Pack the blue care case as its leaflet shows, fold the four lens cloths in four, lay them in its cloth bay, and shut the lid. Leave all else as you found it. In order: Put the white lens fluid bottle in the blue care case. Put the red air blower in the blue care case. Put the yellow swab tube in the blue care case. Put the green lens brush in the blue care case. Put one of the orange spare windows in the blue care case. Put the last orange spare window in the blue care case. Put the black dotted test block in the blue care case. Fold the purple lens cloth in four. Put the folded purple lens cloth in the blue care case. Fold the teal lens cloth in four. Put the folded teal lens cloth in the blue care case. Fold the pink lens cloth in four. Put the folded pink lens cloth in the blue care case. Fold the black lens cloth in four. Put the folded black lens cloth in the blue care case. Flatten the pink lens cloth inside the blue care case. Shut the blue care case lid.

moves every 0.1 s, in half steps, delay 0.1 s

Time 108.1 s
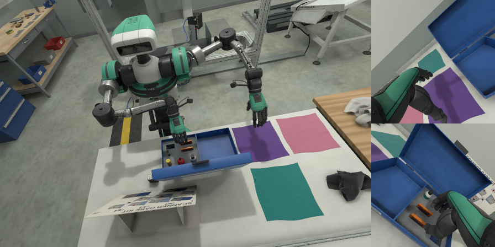C552 R467697381502600499525498403047t515516624i521578625m504578625r487578622l472580609e376647388 L564684394500600500487500599096t515512623i521394624m504394625r487393622l472396602e545630500

R434498460501510502500
R432498458501510502500
R432498461501510502500
R432498461500510503500
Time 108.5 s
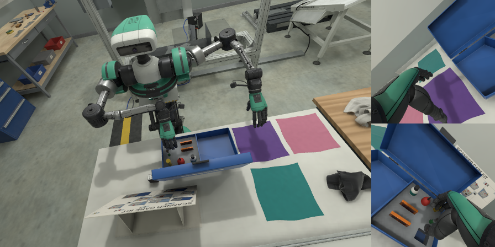C552 R454697373501600500518500402047t515516624i521578625m504578625r487579622l472580609e363646388 L563684394500600500487500599096t515512623i521394624m504394625r487393622l472396602e545630500

R434498460498510501500
R434498460500510500500
R434498460501512502500
R435498461501510502500
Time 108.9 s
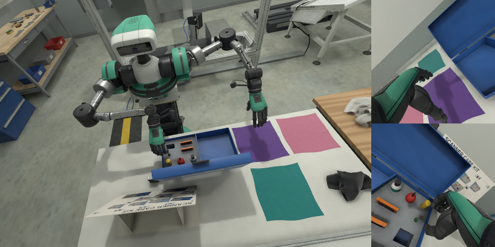C552 R440697364501600500511500401047t515516624i521578625m504578625r487579622l472580609e351645390 L563684394500600500487500599096t515512623i521394624m504394625r487393622l472396602e545630500

R439500457501510502500
R445504452501510502500
R456506446
R465510441498504501500
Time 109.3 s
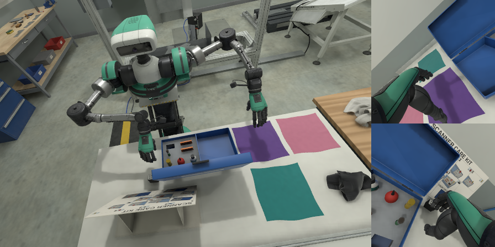C552 R429697354500600501505501400047t515516624i521578625m504578625r487579622l472580609e343645392 L563684394501600500487500599096t515512623i521394624m504394625r487393622l472396602e545630500

R475512434
R480514430
R487516432
R490520440
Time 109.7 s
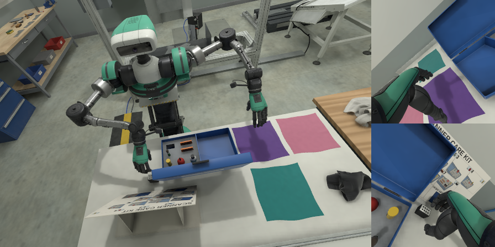C552 R425700340499600500504500400047t515516624i521578625m504578625r487579622l472580609e342647392 L563684394501600500487500599096t515512623i521394624m504394625r487393622l472396602e545630500

R492528457
R495536475
R498538491
R499536498
